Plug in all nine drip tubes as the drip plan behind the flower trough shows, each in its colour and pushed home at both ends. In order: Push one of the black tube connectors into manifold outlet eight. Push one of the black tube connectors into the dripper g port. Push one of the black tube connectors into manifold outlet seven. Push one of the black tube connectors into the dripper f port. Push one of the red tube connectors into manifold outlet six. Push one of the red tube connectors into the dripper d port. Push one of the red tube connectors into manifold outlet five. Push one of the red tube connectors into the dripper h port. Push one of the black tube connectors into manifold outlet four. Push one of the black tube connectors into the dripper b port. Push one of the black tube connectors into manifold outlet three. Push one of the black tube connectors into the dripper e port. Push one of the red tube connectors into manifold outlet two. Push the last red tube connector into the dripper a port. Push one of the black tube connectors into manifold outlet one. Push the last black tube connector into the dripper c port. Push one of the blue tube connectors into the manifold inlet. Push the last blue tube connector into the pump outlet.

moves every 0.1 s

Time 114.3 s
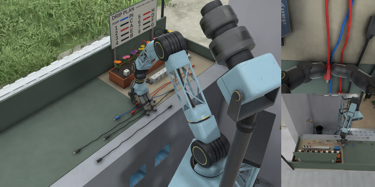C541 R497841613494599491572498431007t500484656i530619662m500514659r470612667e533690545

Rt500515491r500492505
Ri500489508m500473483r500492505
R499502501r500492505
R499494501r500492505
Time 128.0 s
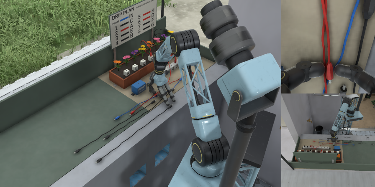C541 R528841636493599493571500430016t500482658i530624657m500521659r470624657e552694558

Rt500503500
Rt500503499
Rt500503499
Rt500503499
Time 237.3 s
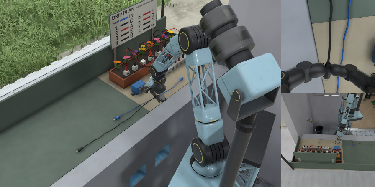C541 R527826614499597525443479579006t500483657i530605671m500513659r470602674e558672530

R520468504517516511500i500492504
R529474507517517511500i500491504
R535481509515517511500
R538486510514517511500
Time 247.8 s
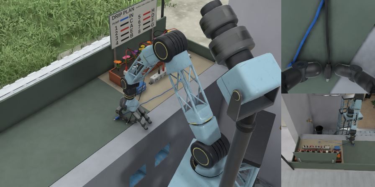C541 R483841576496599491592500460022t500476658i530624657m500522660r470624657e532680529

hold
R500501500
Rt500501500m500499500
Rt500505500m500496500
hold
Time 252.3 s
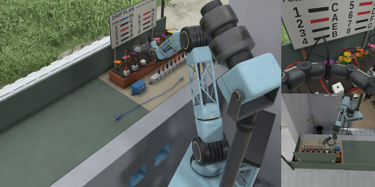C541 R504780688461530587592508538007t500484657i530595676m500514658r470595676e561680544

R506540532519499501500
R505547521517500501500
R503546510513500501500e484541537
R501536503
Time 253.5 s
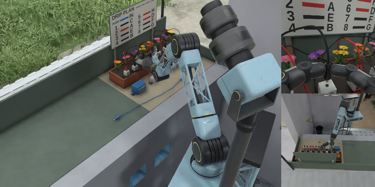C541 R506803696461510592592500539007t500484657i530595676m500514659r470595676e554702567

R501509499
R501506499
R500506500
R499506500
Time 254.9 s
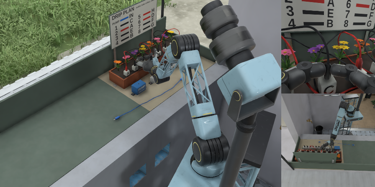C541 R507807695460510591592501540006t500484657i530594676m500513659r470595676e555705569

R500512500500494499500
R501513500
R500512500500498500500
R500510500
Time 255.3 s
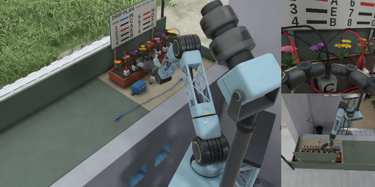C541 R507808695455510589589500545006t500484657i530594676m500513659r470596675e557707571

hold
hold
R499504500
R499499499
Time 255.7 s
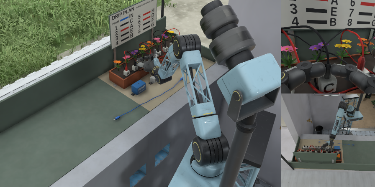C541 R507808695455510589589500545006t500484657i530594676m500513659r470596675e557706571

R500499499
R500499499
hold
Rt500517490m500474483
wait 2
R500501499
R500503500i500501500
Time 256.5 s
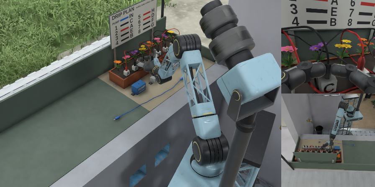C541 R507808695455510589589501545006t500484658i530594676m500514659r470596675e557706571

Rt500511493i500508496m500481489r500507497
R500502500t500501498i500520489m500496496r500510495
R500501500t500493501i500523486m500507500r500517490
R500500499t500492501i500520487m500508500r500522485
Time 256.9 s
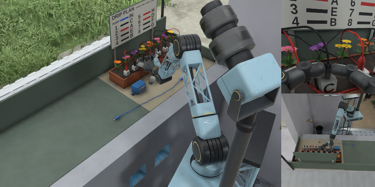C541 R507808695455510589589501545010t500482658i530610668m500515659r470605671e557706571

Rt500492501i500513490m500509501r500524482
R501498498i500508493m500505501r500521483
R504496491t500495500m500501501r500514487
R509492481r500508492
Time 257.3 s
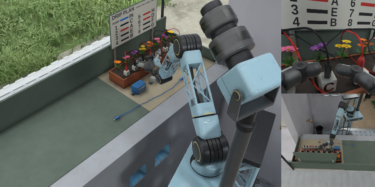C541 R507808694455510589589501546024t500475658i530623658m500523660r470630652e558705570

R515484472496501500500t500499500m500499500r500504496
R518475468492502500500t500502500r500501499
R516469468488504501500r500499501e518454459
R512468471484504501500r500497503
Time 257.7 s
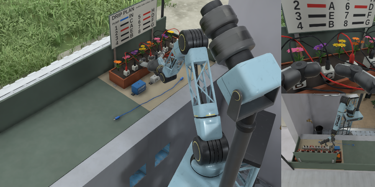C541 R513799681457518589590506542023t500475658i530624657m500522660r470632650e563690558

R506471469481504501500r500496504
R497479460479505502500r500495505
R486488451477507503500r500496504
R479497448476507503500
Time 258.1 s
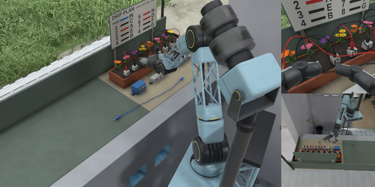C541 R513790665463541583593520532023t500476658i530624657m500522660r470627655e566674537

R475503448476507503500r500498502
R475507451477508503500
R475508456480508503500
R480507466484506503500
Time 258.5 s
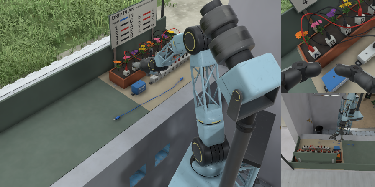C541 R503793644468563571594533513023t500476658i530624657m500522660r470625657e561667522

R485506475488505502500
R489505481490504501500
R488506481491504501500
R489506481492504501500
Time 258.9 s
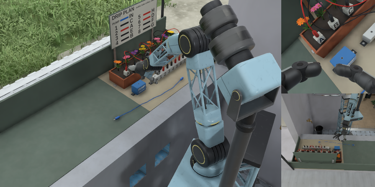C541 R497796634470572563593537501023t500476658i530624657m500522660r470625657e555666516

R489505483492504501500
R490504484493504501500
R491504485493504501500e480501486
R491505485494504501500e479502485
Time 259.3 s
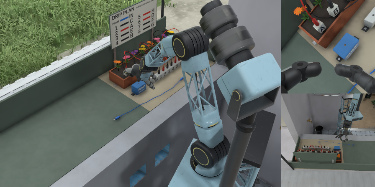C541 R493798627473578557592539492023t500476658i530624657m500522660r470625657e548666511

R489504485494504501500e480502486
R491505485494504500500e482502488
R491505484493504500500e482502488
R488507481491506500500e480503487
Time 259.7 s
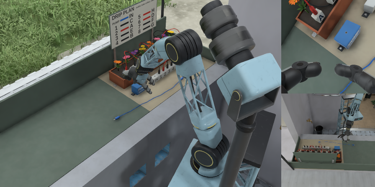C541 R489800621475582551591539483023t500476658i530624657m500522660r470625657e541666505

R486508478491506501500e479504486
R486508477491506501500e480504487
R485509475490507500500e480505488
R481512470487510500500
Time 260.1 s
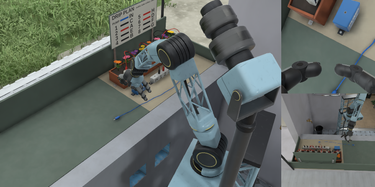C541 R483803611478588541588537469023t500476658i530624657m500522660r470625657e533668500

R477516464484512499500
R475518459482513499500
R473521457481513498500
R474525458481514497500
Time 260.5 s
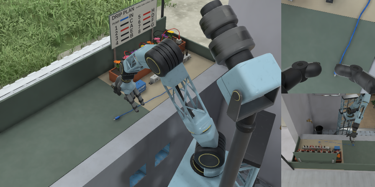C541 R473811594485596522580525445023t500476658i530624657m500522660r470625657e521673495

R475530461480513496500
R481536472481512497500
R489539485483510497500
R497534495488507498500
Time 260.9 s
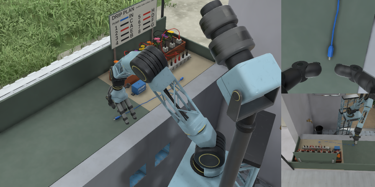C541 R465825581492600499569505427023t500476658i530624657m500522660r470625657e507682499

R499526498493503500500
R500514500497501501500
hold
hold
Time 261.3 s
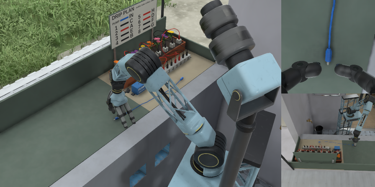C541 R465832581492599493566500425023t500476658i530624657m500522660r470625657e503687504

hold
R506509504
R510517508500501500500
R508519507
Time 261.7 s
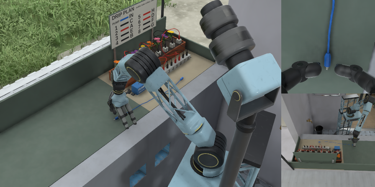C541 R467835582492599493566500425023t500476658i530624657m500522660r470625657e502688507

R503514503
R500510499
R500508500
R500506501
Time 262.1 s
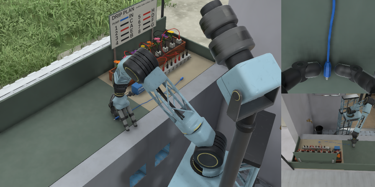C541 R467840583492599493566500425023t500476658i530624657m500522660r470625657e500691509

R500504500
R500502500
Rt500502500m500499500
Rt500505500m500495500
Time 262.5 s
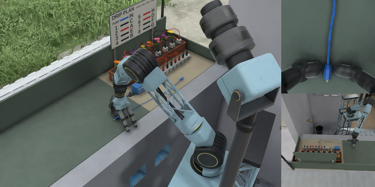C541 R467841583492599493566500425021t500477658i530624657m500521660r470625657e500691510

hold
hold
Rt500503500m500496500
Rt500503500m500496500
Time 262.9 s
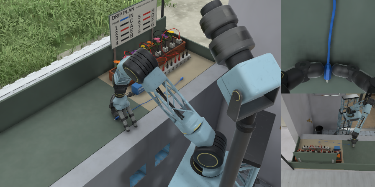C541 R467841583492599493566500425012t500481658i530625657m500516660r470625657e500691510

Rm500499500
Rt500501499i500499501m500496498r500499501
Rt500507495i500497503m500486492r500495505
Rt500513491i500494505m500477485r500493506
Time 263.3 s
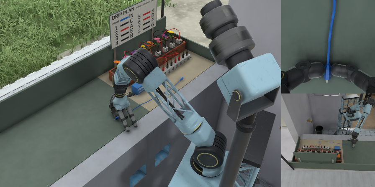C541 R468842583492599493566500425008t500482657i530624657m500514659r470623659e500691510

Rt500515491i500493506m500476484r500492506
Rt500516492i500492506m500475485r500490508
Rr500493505
Rt500515492i500492506r500494504
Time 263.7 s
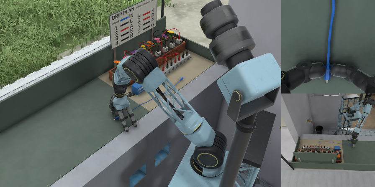C541 R468841583493599492566499425007t500483657i530620660m500513659r470614666e500691510

Ri500492506m500475484r500494504
R500500500r500493505
R500491500r500492505
R500478501500498502500i500492506
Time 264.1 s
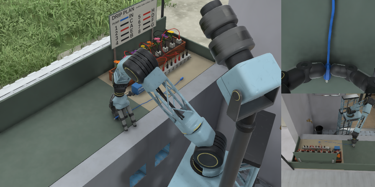C541 R468839583493599492566499425007t500483657i530615664m500513659r470607670e500691509

R500462500498493505500i500492505r500497502
R502449499495488508500i500492505r500496502
R503440495493484509500i500492505r500495503
R504435490492482509500i500493504r500497502
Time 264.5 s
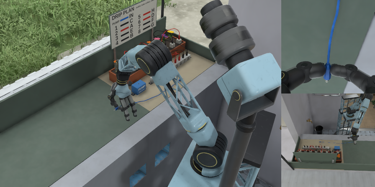C541 R468817581484597484578502438007t500483657i530606670m500513659r470602673e513681508

R504434483492482508500i500493504r500497501
R506434480492482507500i500493504
R506435477493483506500i500494503r500499500
R506436476493484504500i500494503r500497501
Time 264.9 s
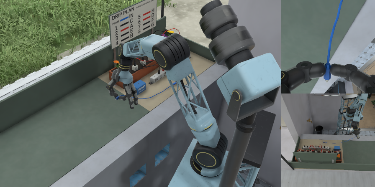C541 R470789572480594471591506459007t500483657i530598674m500513659r470600674e530670503

R506436474494485504500r500496502
R506437474496486503500
R507436474498487503500i500498501r500496502
R506436473499488502500
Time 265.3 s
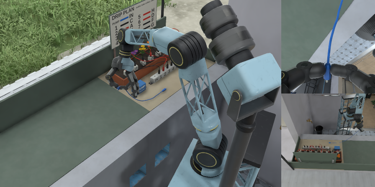C541 R473763561482592464597510477007t500484657i530595676m500513659r470596676e544663495

R506436474500489502500
R505435475502490501500
R506434476504491501500
R505434476505492501500
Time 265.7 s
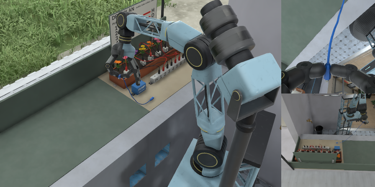C541 R475735551485593467599513490007t500484657i530595676m500513659r470595676e558658487

R506434479506493501500
R508436486508494501500
R515449506510495502500
R522468527511495502500
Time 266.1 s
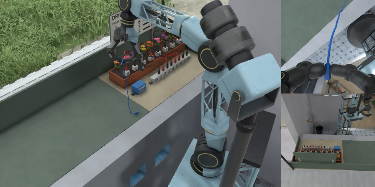C541 R480712550484596479599516500007t500484657i530595676m500513659r470595677e569656481

R524496545512496501500
R522520553513497501500
R521533555515498502500
R521536555516498502500
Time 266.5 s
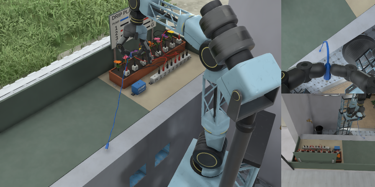C541 R490720572483598496598518508007t500484657i530595676m500513659r470595677e571656482

R520538553518499502500
R519539553519499502500
R519540552520499502500
R519540552520500501500
